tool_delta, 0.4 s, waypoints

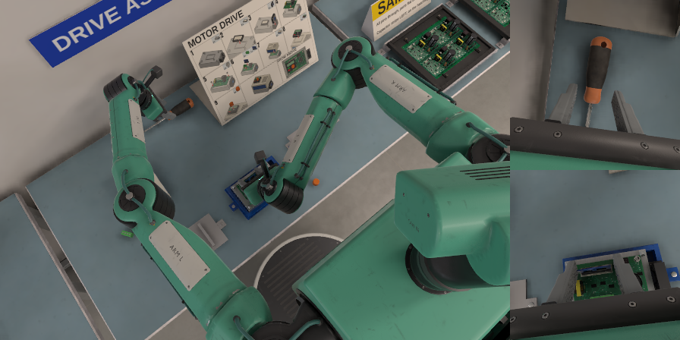R -8 979 333, -39 78 48, 78 1 62, 49. L -273 1011 571, 34 91 25, 58 0 -81, 48. Base. Camera 1064, 1 94 34, 100 -1 0

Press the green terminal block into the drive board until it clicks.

R508499490500500500500 L500500500500500500500 B500500500
